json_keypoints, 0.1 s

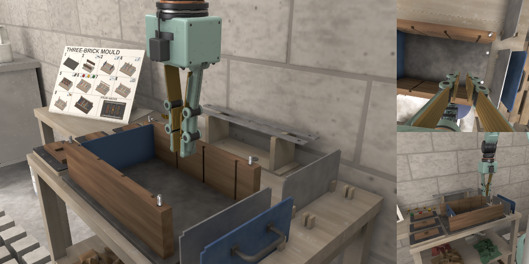R 609 -143 184, 1 5 -100, -10 -99 -5, 19. Base. Camera 164 -611 448, 68 65 -35, 69 -73 -2
{"arm": {"points": [608.0, -149.3, 304.1, 611.3, -123.9, 185.3, 607.5, -162.7, 183.3]}, "base": [0.0, 0.0, 0.000]}

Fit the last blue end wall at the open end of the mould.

{"arm": {"points": [600.5, -204.3, 299.2, 602.7, -181.0, 179.9, 599.0, -219.8, 178.6]}, "base": [-0.1, 0.0, 0.000]}
